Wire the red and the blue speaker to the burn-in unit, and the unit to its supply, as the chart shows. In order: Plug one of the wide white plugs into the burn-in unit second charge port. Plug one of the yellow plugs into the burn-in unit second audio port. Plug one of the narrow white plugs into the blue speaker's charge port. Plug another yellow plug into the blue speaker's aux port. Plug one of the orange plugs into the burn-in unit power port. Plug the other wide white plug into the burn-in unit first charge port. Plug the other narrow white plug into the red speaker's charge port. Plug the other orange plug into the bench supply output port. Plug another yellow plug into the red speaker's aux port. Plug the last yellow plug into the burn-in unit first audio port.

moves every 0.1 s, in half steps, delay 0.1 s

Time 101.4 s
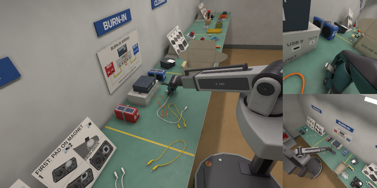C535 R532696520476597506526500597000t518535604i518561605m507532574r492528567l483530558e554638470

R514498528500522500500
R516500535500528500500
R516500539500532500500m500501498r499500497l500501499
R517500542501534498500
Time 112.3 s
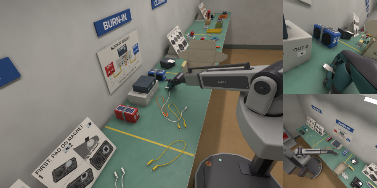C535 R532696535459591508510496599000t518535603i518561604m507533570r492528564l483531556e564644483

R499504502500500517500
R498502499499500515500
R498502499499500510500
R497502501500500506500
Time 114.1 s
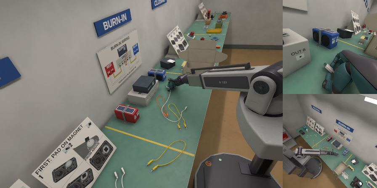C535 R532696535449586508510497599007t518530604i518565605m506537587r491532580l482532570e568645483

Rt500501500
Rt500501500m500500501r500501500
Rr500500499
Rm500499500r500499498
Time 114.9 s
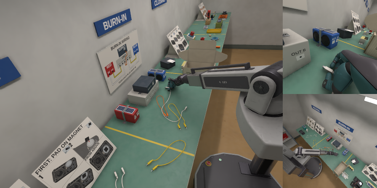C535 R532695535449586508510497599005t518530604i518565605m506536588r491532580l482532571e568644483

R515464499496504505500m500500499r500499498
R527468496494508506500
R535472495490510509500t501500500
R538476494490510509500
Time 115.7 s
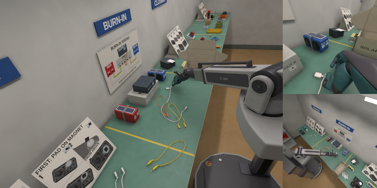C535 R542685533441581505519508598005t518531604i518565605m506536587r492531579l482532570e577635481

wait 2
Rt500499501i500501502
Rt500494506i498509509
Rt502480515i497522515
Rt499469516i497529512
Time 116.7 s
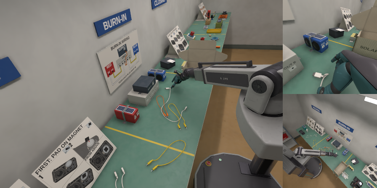C535 R542684533441581505519507598059t517495622i515601619m506536587r492531579l482532570e578635481

Rt498498500
hold
hold
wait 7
R496500499500500494500t499503500i500497501
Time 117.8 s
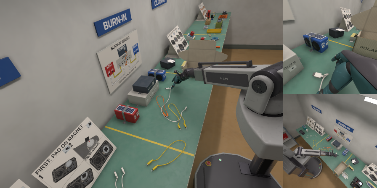C535 R542684533441581505519507598065t515490622i515604618m506536587r492531579l482532570e578635481

R494500500501498490500t500507500i500494502
R491500501501496485500t500510500i500491503
R489502501500496481500t500511500i500490503
R486502497500494475500t500509498i500491499
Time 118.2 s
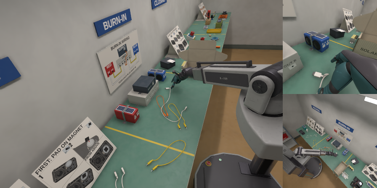C535 R541685533450587504518505598051t515500622i515594621m506536587r492531579l482532570e574633482

R484500497502492471500t500510491i500490492
R485500499502492471500t500510487i500490486
R487500500501494473500t500509487i501490485
R487502500501496479500t501509491i501490491
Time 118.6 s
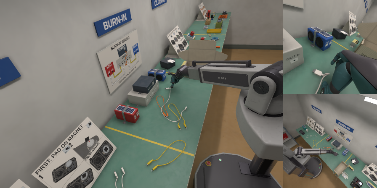C535 R539685533467594503513502599033t515512612i515582612m506536587r492531579l482532570e568631482

R489500501501496484500t502509494i502490496
R492500499500496487500t501510496i501490499
R494500500501498492500t501506498i501495500
Rt500504499i500496500
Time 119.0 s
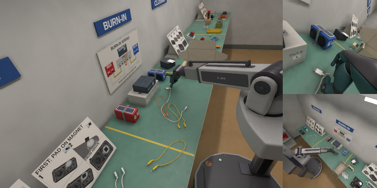C535 R538685533478597503511500599015t517523604i517570605m506536587r492531579l482532570e562630483

Rt500503500i500498500
Rt500503500
Rt500501500i500497499m500500499r500500498l500500499
R496502499i500499500m499500500r500500499l500501500
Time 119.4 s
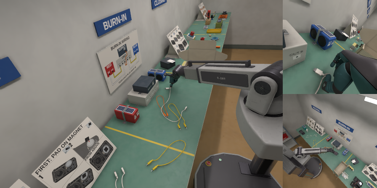C535 R538685533478598503511499599010t517527604i517568605m506536587r492531579l482532570e561630483

R485510499498498499500i500499500m499500500
R474518502t501501500i500501500m500500501l500500501
R467522504
R468522502
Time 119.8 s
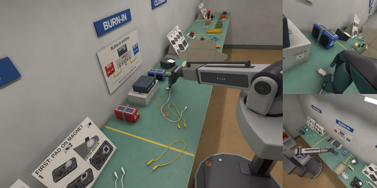C535 R534688533478598502510500600009t518528604i518567605m506536587r492531578l482532570e557632484

R480522502
R492522499
R498520499
R500520500
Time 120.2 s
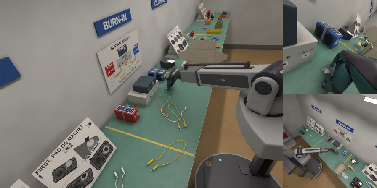C535 R531693533479598502510500600009t518528604i518568605m506536587r492531578l482532570e555636484

R502520501
R500518500
R500512500
hold
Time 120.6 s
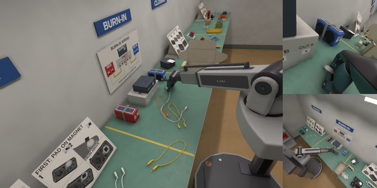C535 R532697533478598502510500600009t518528604i518567605m506536587r492531578l482532570e555639485

hold
R498502499498500499500
hold
Rt500502500i500499501
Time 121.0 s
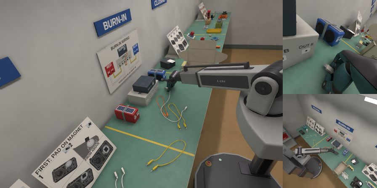C535 R532697533479598502510500600009t518528604i518567605m506536587r492531578l482532570e555639485

Rt499505500i500496500
hold
Ri501495500
Rt500502500i500496500
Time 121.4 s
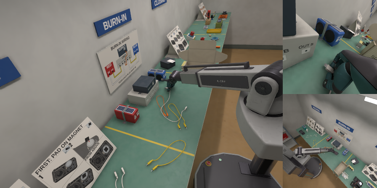C535 R532697533479598502510500600003t517532604i518564605m506536587r492531578l482532570e555639485

Ri500495499
Rt500502500i500498499
Rt500500499i500498499m500500499
Rt501503498i501495497m500499497r500499497l501500498
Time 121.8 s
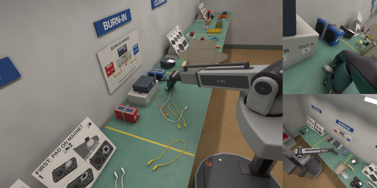C535 R532697533479598501510501600001t517533604i518562604m506536587r492531578l482532570e555639485

R500504500t501505498i501493497m500498496r500499496l502499496
Rm500498496r500499496
Rm500498496r500499496l502499496
Rt500505498i501494497m500498496r500499496l502499496
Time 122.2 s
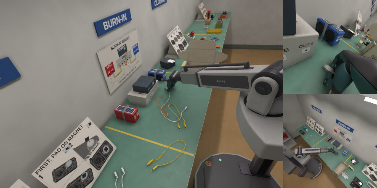C535 R532697533479598502510501600000t518534603i519560604m506534583r492530575l483531566e555639485

R497502501502500507500m500499496r500499496l501499496
R497502501501500515500t500505498m500499496r500499496l501499496
R498502499502500520500m500499496r500499496
R500504500503500522500i501493497m500499496r500499496l501500497
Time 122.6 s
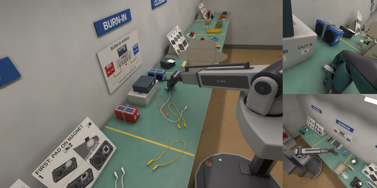C535 R531697533470595502510501600000t518535604i519560604m507532577r492529570l484530561e559640484

R500504500502500524500m500499496r500499496
R497504501502500524500
R497502501501500522500m500500497r500500496l500501499
R497502501502500518500
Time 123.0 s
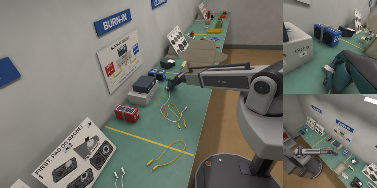C535 R531696533454589504509501600000t518535604i519560604m507532573r492528567l484530558e565643483

R498504499501500515500
R500504500501500511500m500501498r500500497l500501500
hold
R497502501501500503500
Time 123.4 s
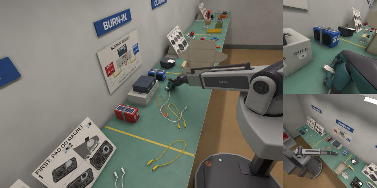C535 R531696533448585504509501600000t519534604i519560604m507533571r492528564l483531557e568645483

hold
hold
hold
hold
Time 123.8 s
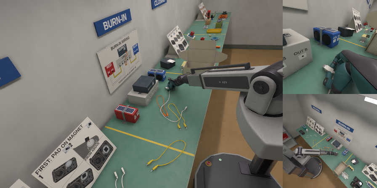C535 R531696533447585505509500600000t519534604i519560604m507533570r492528564l483531557e568645483

hold
hold
hold
hold
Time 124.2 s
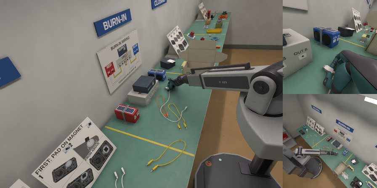C535 R531696533447585505509500600000t519534604i519560604m507533570r492528564l483531557e568645483

hold
hold
hold
hold
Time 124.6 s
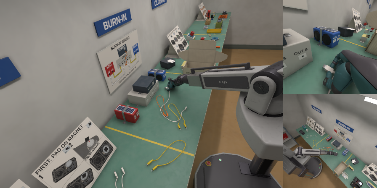C535 R531696533447585505509500600000t519534604i519560604m507533570r492528564l483531557e568645483

hold
R498494499t500510495i502489494m500500501r499501499l501500502
R498484499t500515491i503485490
R498468499t501514492i503486491l501500501
R498454499t501509495i502490494m500500499
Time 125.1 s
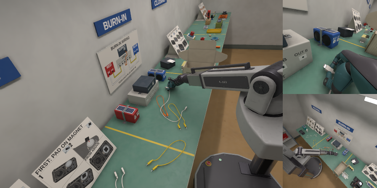C535 R531694533447585505509500600000t518535604i519560604m507533571r492529565l483531557e568642483

R498440499t501507497i501492496r500500498
R497432501
R497442501t500507496
R498458499t500508495i501491494
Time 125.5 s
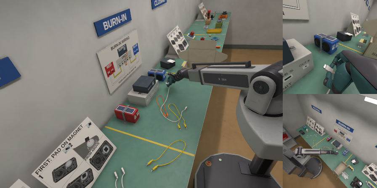C535 R531683533447585505509500600000t518535604i519560605m507533570r492529564l483531557e568633482

R498478499t500507496i501491495
R498492499
hold
hold
